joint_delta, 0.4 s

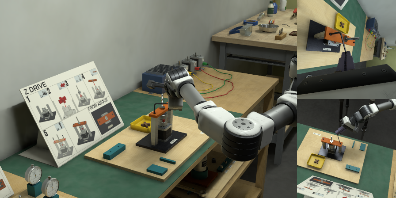R joints -81 85 84 124 76 51 -70, 707 -7 189, 40 -64 -66, 34 -56 76, 3. Torso joints 634. Base. Camera 24 1317 761, 48 -81 -35, -86 -51 0

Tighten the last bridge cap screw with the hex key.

R468440505507490471551497 B500500500
